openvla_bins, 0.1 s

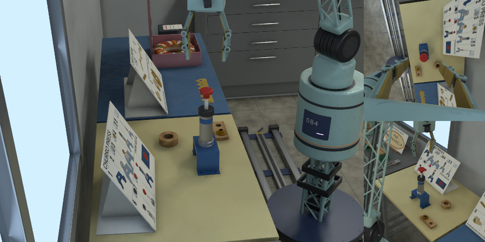R 83 -230 1795, 1 87 50, -99 -6 13, 110. Base. Camera 1993, -2 -86 -50

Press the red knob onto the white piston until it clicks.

128 128 128 128 128 128 159 128 128 128
